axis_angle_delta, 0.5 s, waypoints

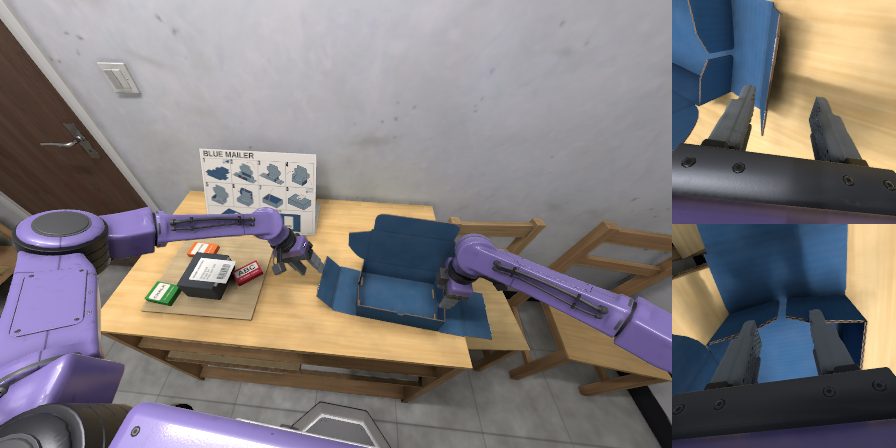R 484 -243 79, 2 0 -100, -100 4 -2, 49. L 499 148 96, 0 -48 -88, 3 88 -48, 55. Base. Head 9 48. Camera 124 15 730, 66 10 -74, 16 -99 0

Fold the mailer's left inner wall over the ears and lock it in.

right position: 0.0 -0.2 -1.4; rotation: 0.11 0.99 0.02 0.8; gripper: 5.0
left position: 0.2 -1.5 -5.0; rotation: -0.92 0.28 -0.27 1.8
base: 0.0 0.0 0.0
